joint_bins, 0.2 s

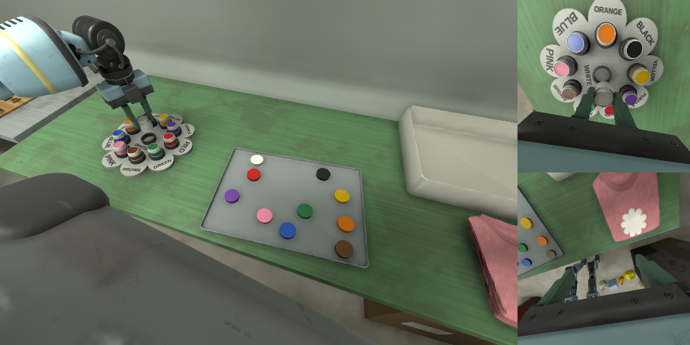R joints 146 65 -98 121 -69 100 -123, 394 -303 1083, 0 0 -100, 0 -100 0, 110. L joints 114 75 -87 86 -90 91 -97, 480 539 941, -1 -1 -100, 95 -30 -1, 33. Torso joints 416. Base. Head 25 52. Camera 177 32 1316, 56 26 -78, 42 -91 0

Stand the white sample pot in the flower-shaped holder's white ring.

128 128 128 128 128 128 128 255 126 130 128 123 128 126 122 63 128 128 128 128 128 128
